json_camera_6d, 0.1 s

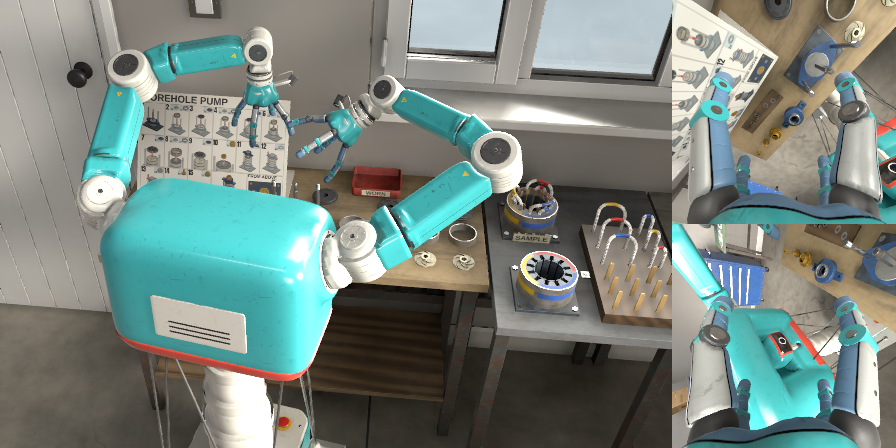R -58 -161 1569, -80 53 28, 56 83 0, 126, tips 0 -73 123, 72 0 123, 0 72 123, -72 0 123. L -180 -239 1737, -2 76 64, 97 17 -18, 126, tips 0 73 123, 73 0 123, 0 -73 123, -73 0 123. Camera 1247, 2 -76 -65
{"right": {"position": [-0.058, -0.161, 1.569], "rotation": [0.231, -0.160, 0.960, 0.556, 0.831, 0.005], "gripper": 0.126, "thumb": [0.000, -0.073, 0.123], "index": [0.072, 0.000, 0.123], "middle": [0.000, 0.072, 0.123], "ring": [-0.072, 0.000, 0.123]}, "left": {"position": [-0.180, -0.239, 1.737], "rotation": [0.253, -0.621, 0.742, 0.967, 0.174, -0.184], "gripper": 0.126, "thumb": [0.000, 0.073, 0.123], "index": [0.073, 0.000, 0.123], "middle": [0.000, -0.073, 0.123], "ring": [-0.073, 0.000, 0.123]}}

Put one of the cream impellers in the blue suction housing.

{"right": {"position": [-0.026, -0.137, 1.597], "rotation": [0.200, -0.334, 0.921, 0.733, 0.675, 0.085], "gripper": 0.126, "thumb": [0.000, -0.073, 0.123], "index": [0.072, 0.000, 0.123], "middle": [0.000, 0.072, 0.123], "ring": [-0.072, 0.000, 0.123]}, "left": {"position": [-0.180, -0.239, 1.737], "rotation": [0.253, -0.621, 0.742, 0.967, 0.175, -0.184], "gripper": 0.126, "thumb": [0.000, 0.073, 0.123], "index": [0.073, 0.000, 0.123], "middle": [0.000, -0.073, 0.123], "ring": [-0.073, 0.000, 0.123]}}
